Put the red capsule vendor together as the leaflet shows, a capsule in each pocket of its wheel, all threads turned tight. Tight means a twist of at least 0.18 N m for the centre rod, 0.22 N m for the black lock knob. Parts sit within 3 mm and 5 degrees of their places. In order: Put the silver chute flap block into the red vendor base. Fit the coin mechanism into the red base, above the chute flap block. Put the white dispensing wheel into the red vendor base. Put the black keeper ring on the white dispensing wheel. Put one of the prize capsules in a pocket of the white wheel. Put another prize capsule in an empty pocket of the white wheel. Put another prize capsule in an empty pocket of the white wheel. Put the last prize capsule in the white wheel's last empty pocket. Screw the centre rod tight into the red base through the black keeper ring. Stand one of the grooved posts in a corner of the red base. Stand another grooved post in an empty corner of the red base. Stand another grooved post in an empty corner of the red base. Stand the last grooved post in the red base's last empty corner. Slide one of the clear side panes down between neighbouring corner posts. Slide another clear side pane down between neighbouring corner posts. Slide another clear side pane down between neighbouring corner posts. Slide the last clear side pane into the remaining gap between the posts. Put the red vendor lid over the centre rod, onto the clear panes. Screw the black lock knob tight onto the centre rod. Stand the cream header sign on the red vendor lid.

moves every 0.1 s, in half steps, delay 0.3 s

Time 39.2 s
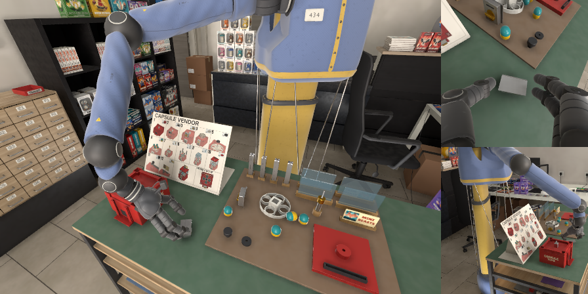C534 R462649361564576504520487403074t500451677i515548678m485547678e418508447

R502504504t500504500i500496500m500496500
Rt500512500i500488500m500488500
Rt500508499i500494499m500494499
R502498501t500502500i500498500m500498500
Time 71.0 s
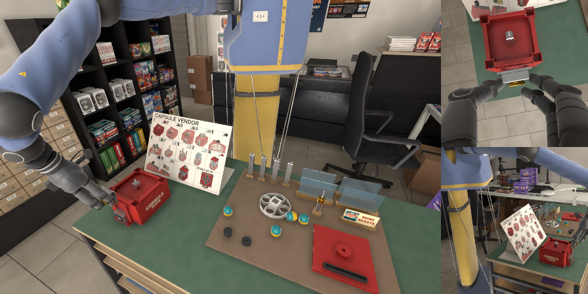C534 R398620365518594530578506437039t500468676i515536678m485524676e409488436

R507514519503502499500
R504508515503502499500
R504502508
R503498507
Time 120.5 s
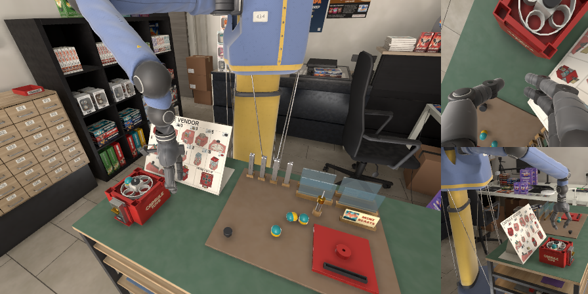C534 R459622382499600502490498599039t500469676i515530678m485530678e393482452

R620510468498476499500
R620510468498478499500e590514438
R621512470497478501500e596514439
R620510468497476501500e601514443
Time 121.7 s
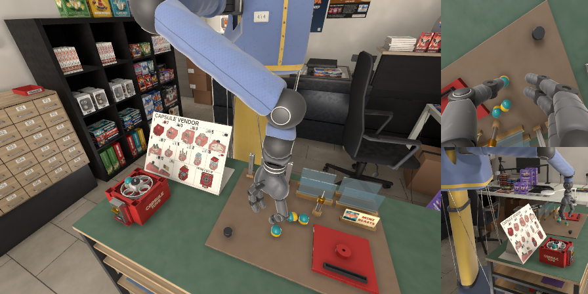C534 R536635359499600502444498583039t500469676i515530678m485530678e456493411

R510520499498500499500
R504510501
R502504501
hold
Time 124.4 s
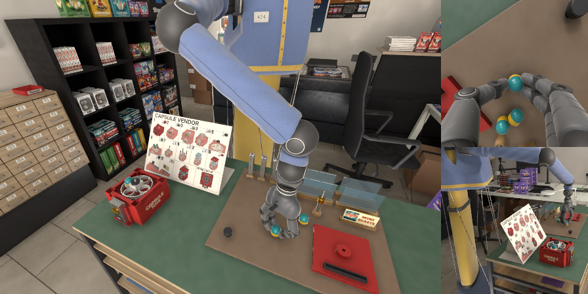C534 R544652357499600501443499582021t500478676i515521677m485522677e471505409

R456458511501496498500t500522490
R436458517501494498500t500522491i500482494m500482494
R415458520500490500500t500521491
R401460522500486500500e418460522
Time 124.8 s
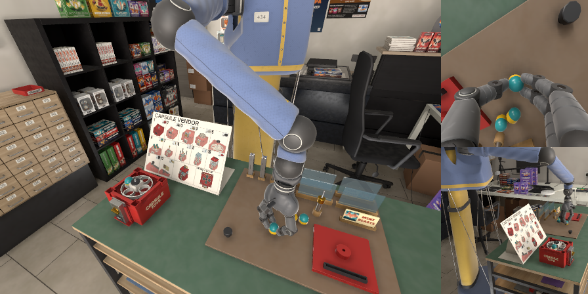C534 R541649357499600500443499582020t500479675i515521677m485521677e467502409

R390464525500482500500e409454531
R387466525502478501500t500520492i500483494m500483494
R384468526502476501500t500519492i500484494m500484494
R383470527502476501500
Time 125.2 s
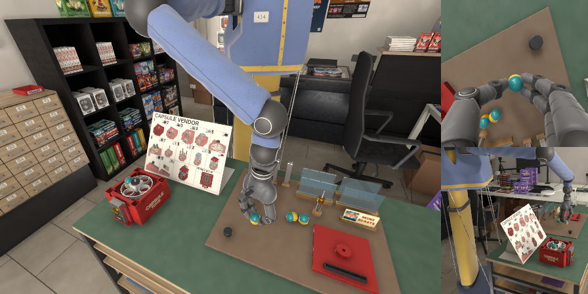C534 R523640361499600500436500577020t500479675i515521678m485521678e449494413

R381470526502476501500
R381470526502476501500t500518493e419466549
R383470527500476500500e423466554
R386470527500476500500e426468556
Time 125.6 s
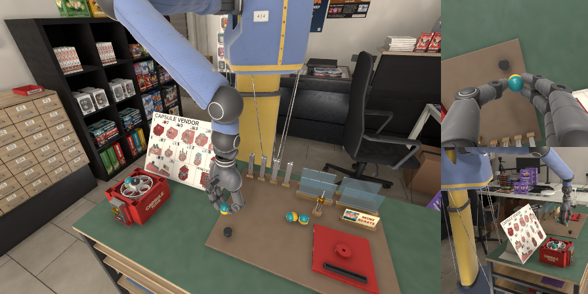C534 R497634367499600500424500565020t500479675i515521678m485521678e428484423

R384472526502476501500
R384472526502476501500i500485495m500485495
R382470525502476501500e420514576
R383472527501476503500e409550593
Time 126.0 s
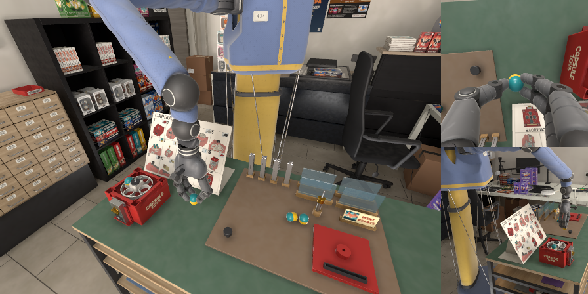C534 R470628373500600499413500549020t500478676i515521678m485521677e410476436

R379476530499478502500t500518493e419540592
R381478526500480500500e439510577
R392484524502484501500
R403492522501488503500
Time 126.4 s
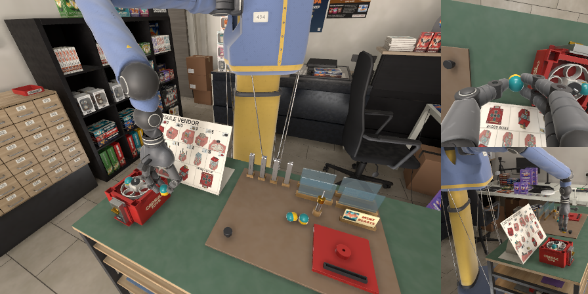C534 R444622378499600499405500532020t500479676i515521678m485521678e391478454

R423502518
R442512514500496500500
R464518510
R481520507
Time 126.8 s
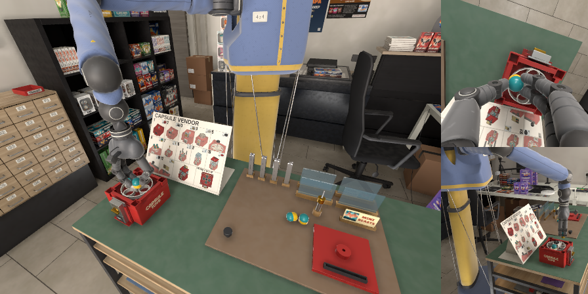C534 R419619384500600499402500519020t500479676i515521678m485521678e380478470

R494516506
R501510503
R502504501
hold
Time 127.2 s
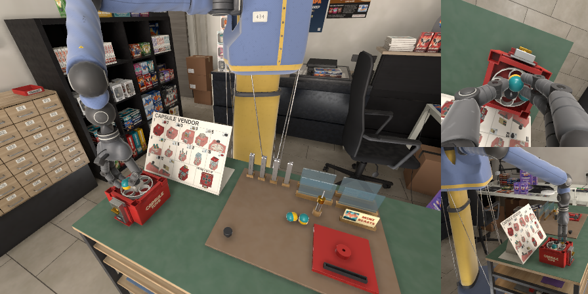C534 R410624386500600500402500518020t500479676i515521678m485521678e377480474

hold
hold
hold
hold
hold
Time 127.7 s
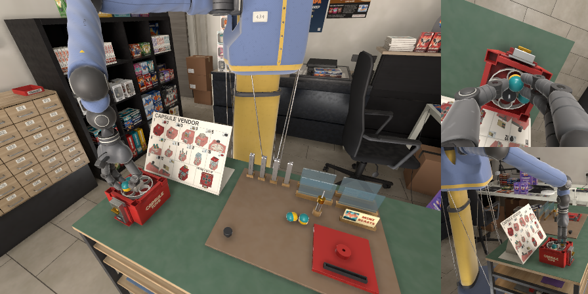C534 R410626386500600499402500518020t500479676i515521678m485521678e378481473

R503508502t500517494i500486495m500486495
R503520502
R503522502e509510482
R503514502
R503506502499500502500
R502502504t500516494i500487495m500487495
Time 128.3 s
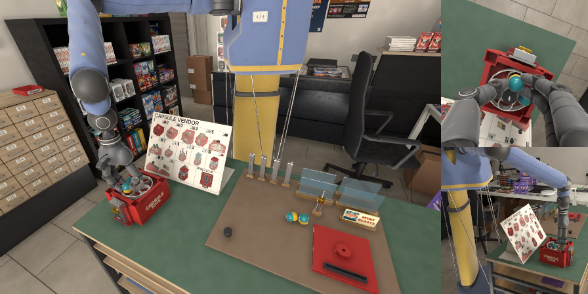C534 R410628386500600499402500518020t500478676i515521678m485521678e378482472

Rt500515494
R502498501
R502498501
hold
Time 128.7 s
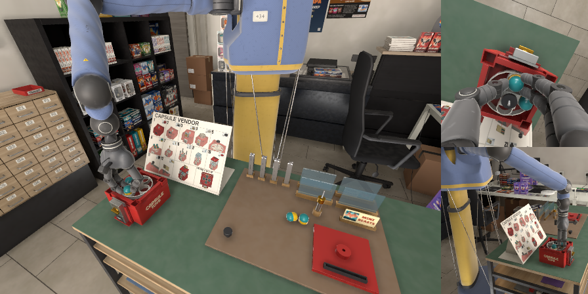C534 R410631386499600499402499518020t500478676i515521678m485521678e379483471

Rt500512496i500490497m500490497
Rt500504499i500497499m500497499
Rt500499500i500501500m500501500
Rt500498500i500502500m500502500
Rt500497499i500504500m500503500
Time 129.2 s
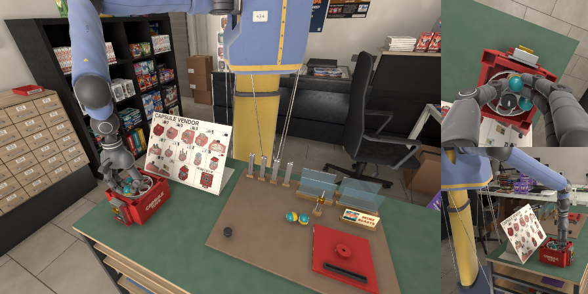C534 R410631386499600499402499518020t500478676i515520677m485521677e379483471

Ri500504500m500503500
hold
Rt500499500i500503501
R503494502i500503501
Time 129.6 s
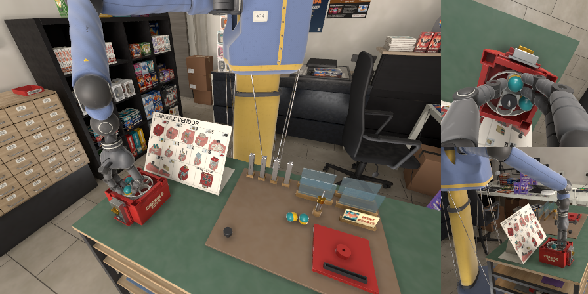C534 R410631386499600499402499518026t500474676i515522677m485524678e379483471

R504482501
R509468501
R522458500500502500500t500499501
R536458500500504500500t500495501i500504500m500504500
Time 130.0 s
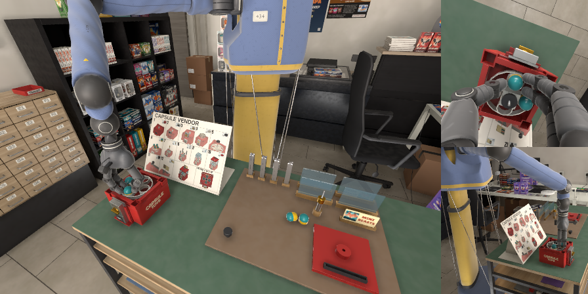C534 R410631386499600499402499518030t500474676i515526678m485526678e379483471

R563464496500506500500
R588470491500512500500t500496500m500504500
R606480489502520501500e536498447
R618492490503528499500e545504436
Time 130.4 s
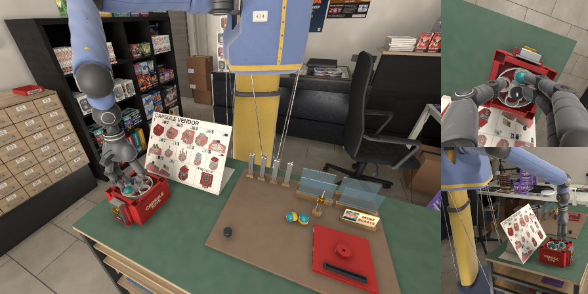C534 R416623385499600499402499520034t500471677i515528678m485528678e378480472

R625498490501534498500e546514435
R627504491500538500500e552520434
R627508491500542500500e559524431
R627508491501544498500e562526433
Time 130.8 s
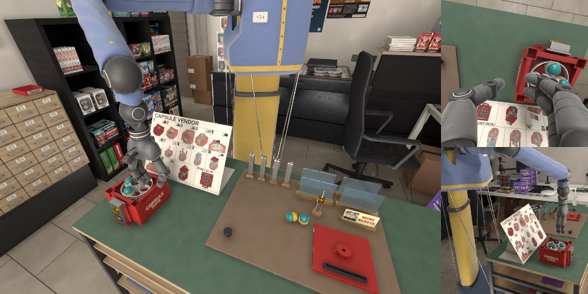C534 R439620382499600500407499537040t500468676i515530678m485530678e385479462

R628506489501544498500
R628512489500544500500
R627512491500546500500
R627508491498546499500
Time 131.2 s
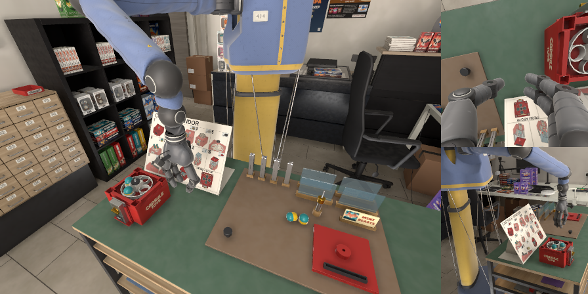C534 R467622380499600501424499565040t500468676i515530678m485530678e397483447

R627510491498544499500e578532444
R628510489500544500500e586532444
R628510489500544500500e592534446
R628508489500544500500e589532454
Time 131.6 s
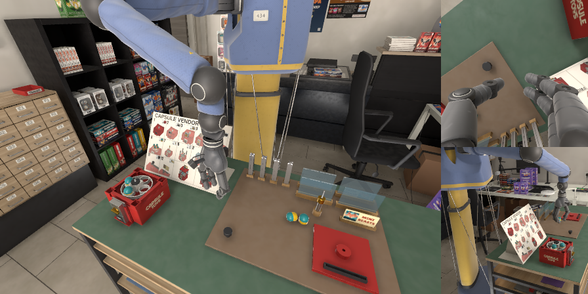C534 R495625377499600501450499587040t500468676i515530678m485530678e413491433

R627510491500544500500e590536459
R624512492498544499500e595542463
R625514490498542499500e597538467
R625516490500540500500
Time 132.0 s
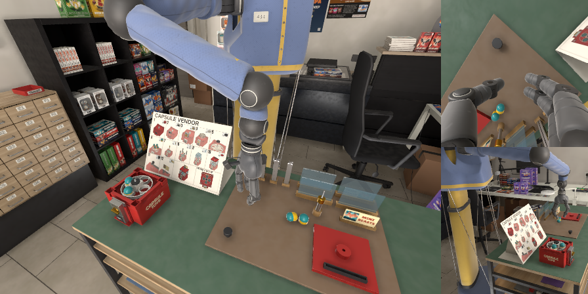C534 R523628374500600502482498598040t500468676i515530678m485530678e434497421

R619522491500532500500
R611528493498524499500
R594534493497518501500
R574538497497512501500
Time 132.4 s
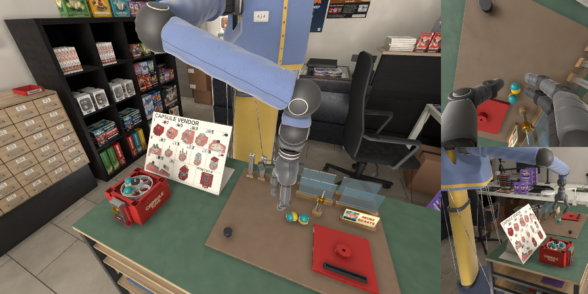C534 R550632371500600503514497599040t500468676i515530678m485530678e456505412

R550534497
R529530500
R512522501498500499500
R503512502
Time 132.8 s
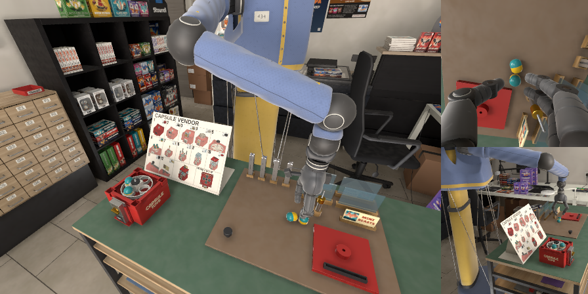C534 R569640369500600503526498597040t500468676i515530678m485530678e476513409

R502504501
R502502501
hold
hold
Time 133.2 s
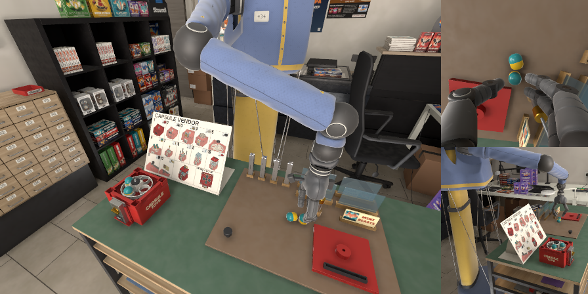C534 R571644369501600502526498597040t500468676i515530678m485530678e480517410

hold
hold
hold
R501498503
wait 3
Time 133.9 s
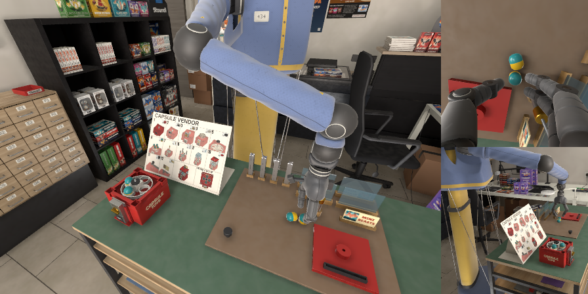C534 R571645369501600502526498597040t500468676i515530678m485530678e480517410

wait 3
R503514502
R504530501499500502500
R503530502
R502520501
R502510501
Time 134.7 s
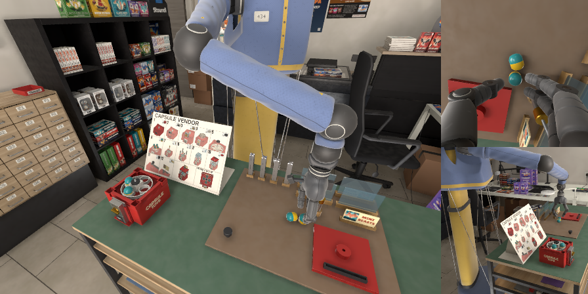C534 R571646369501600502526498597040t500468676i515530678m485530678e480518410

R501504503t500504500i500496500m500496500
Rt500511500i500489500m500489500
Rt500507498i500494499m500495499
R503498502t500502500i500498500m500498500
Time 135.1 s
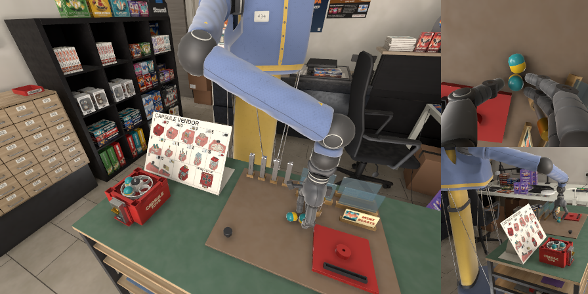C534 R571652368500600502526498597040t500468676i515530678m485530678e482521411

Rt500503499i500498499m500498499
Rt500514496i500489497m500488497
Rt500525490i500480493m500480493
Rt500525489i500480493m500479493
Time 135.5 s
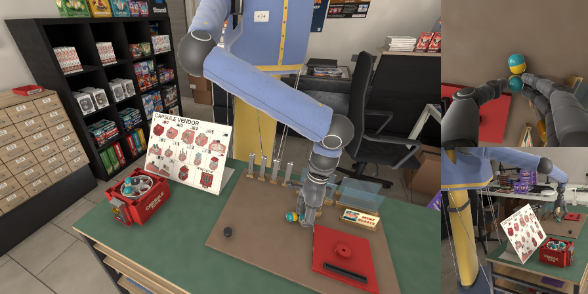C534 R571652369500600502526499597026t500475676i515523678m485524678e482522411

R501494503
R495474504t500523490i500483494e493482496
R487454505t500522491i500484494m500481493
R468440508500496500500
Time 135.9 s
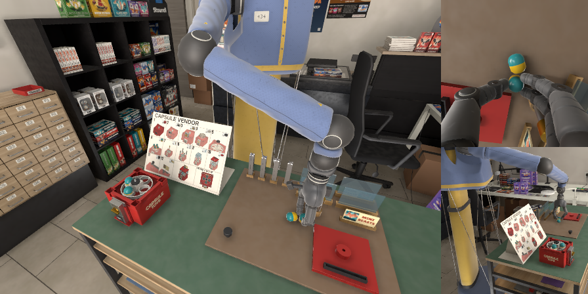C534 R571652369500600501526499597020t500479675i515520677m485522677e482522411

R448438513500492500500
R423442518500488500500t500521491i500485494m500482493
R402450523502484501500t500520492i500486495m500482494
R387460525502480501500
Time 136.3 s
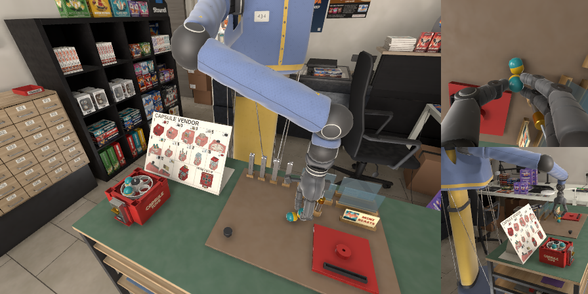C534 R567644370500600501525499597020t500479675i515520677m485522678e476516410

R380466528502476501500e392462528
R376472530502472501500e393462534
R377472528502470501500t500519492i500487495m500483494e393464541
R376474530502470501500e397466546
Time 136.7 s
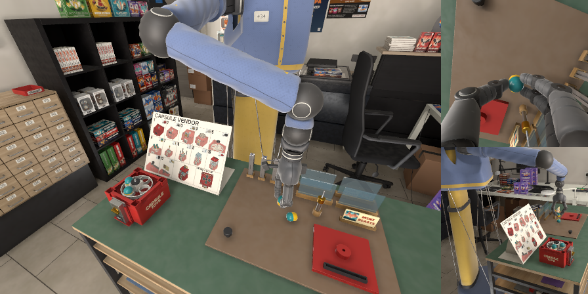C534 R547633374500600500513500599020t500479675i515519677m485522678e454507414

R376472527502470501500t500518492m500484494
R375474529502472501500
R376474527502472501500
R377474528502470501500e409470567
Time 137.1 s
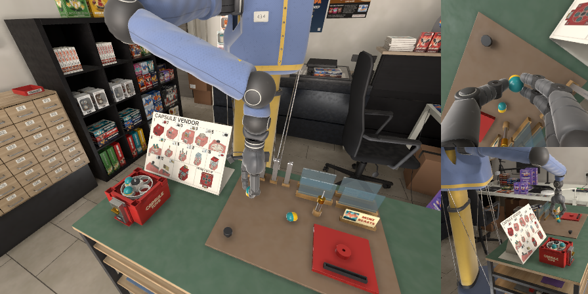C534 R519627380500600500491500600020t500479676i515520677m485522678e430498423

R377472528502470501500e415466568
R377472528501472503500e415468576
R376474530501472503500e419478581
R376474530502472501500e425480582
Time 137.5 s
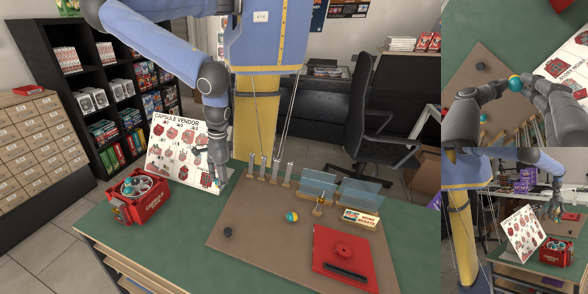C534 R491622387500600500469500595020t500479675i515520677m485522678e408491438

R377476528502472501500e429478585
R376478527502472501500
R377482528501474503500
R383490527499480502500e449492579
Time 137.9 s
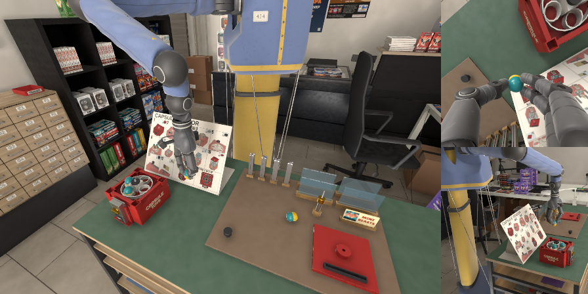C534 R463617393499600500449499586020t500479675i515520677m485522678e389485456

R392508528502484501500e461496568
R411524522502490501500
R432536515499494502500
R457536510
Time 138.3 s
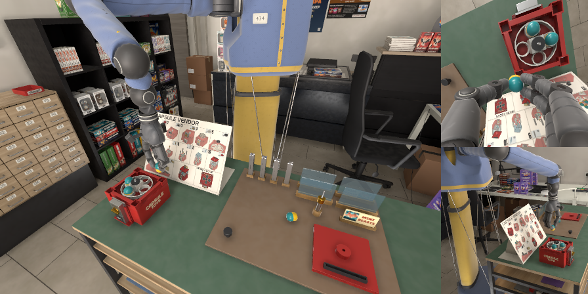C534 R436614399499600500433499574020t500479675i515520677m485522678e376482476

R477532509
R494522506
R501512503
R502504501
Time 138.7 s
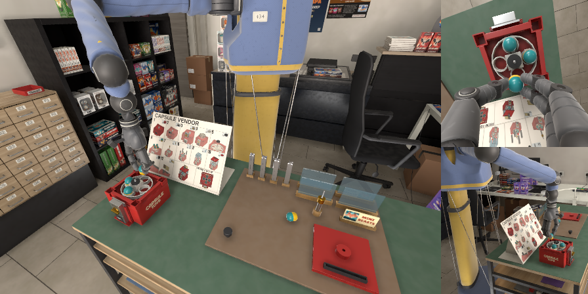C534 R420621402499600500429499570020t500479675i515520677m485522678e372484484

R502500501
hold
hold
hold
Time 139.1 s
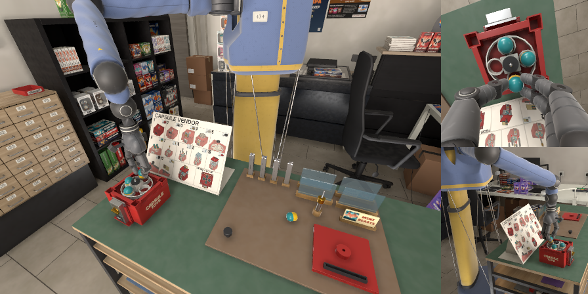C534 R419625403499600500429499570020t500479675i515520677m485522678e372486484

hold
hold
R505496503
hold
R503496502
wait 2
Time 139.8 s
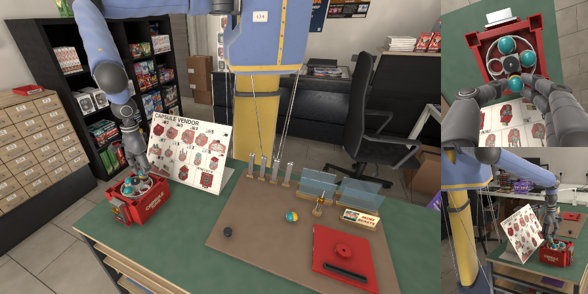C534 R419626403499600500429499570020t500479675i515520677m485522678e372486484

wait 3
R502508501
R500520500
R500520500
R502514501
R502508504
R502504504
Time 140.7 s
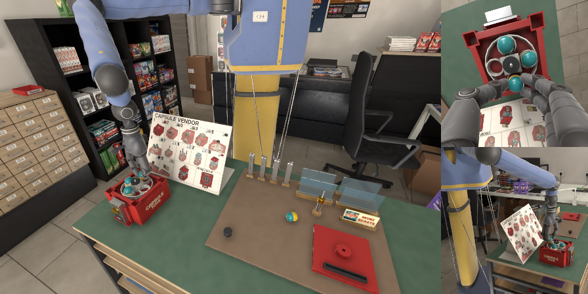C534 R419628402499600500429499570020t500479675i515520677m485522678e372487483

hold
hold
hold
Rt500509497i500493498m500491497
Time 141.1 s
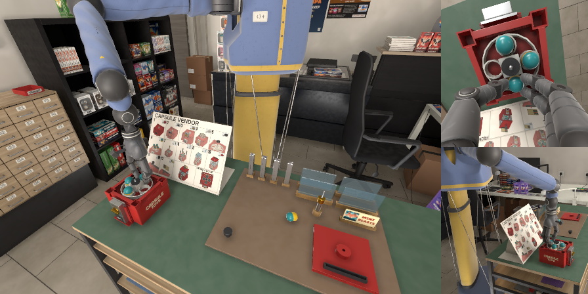C534 R419631402499600500429499570020t500479675i515520677m485522678e373488483

Rt500499500i500499500m500499500
Rt500499500i500502500m500502500
Rt500498500i500503500m500503500
Rt500498500i500503500m500504500
hold
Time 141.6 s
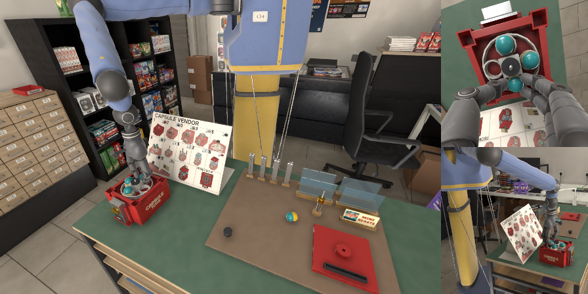C534 R419631402499600500429499570023t500476676i515521677m485522678e373488483

Rm500503500
hold
R503488502m500503501
R506474502m500503501e500490500
